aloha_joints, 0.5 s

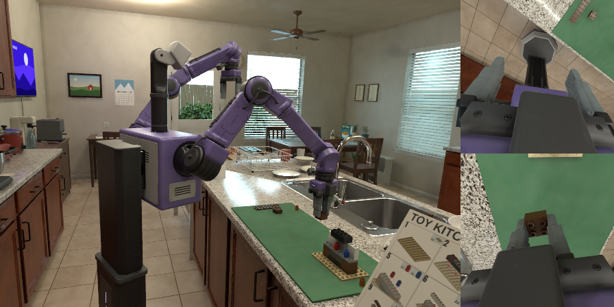R joints 151 12 -29 104 20 -53 82, 444 -465 123, 1 0 -100, -97 23 -1, 30. L joints 154 -3 33 38 57 -159 95, 481 94 526, 0 0 -100, 0 -100 0, 94. Torso joints 809. Base. Camera -520 -1046 523, 65 74 -18, 75 -66 3
[2.682, -0.059, 0.580, 0.672, 0.995, -2.777, 1.667, 1.00, 2.643, 0.205, -0.502, 1.815, 0.355, -0.925, 1.436, 0.32, 0.809, 0.000, 0.000, 0.000]

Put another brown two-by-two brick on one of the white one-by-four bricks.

[2.679, -0.059, 0.579, 0.669, 0.995, -2.780, 1.666, 1.00, 2.760, 0.292, -0.751, 1.814, 0.344, -1.004, 1.401, 0.00, 0.809, 0.000, 0.000, 0.000]
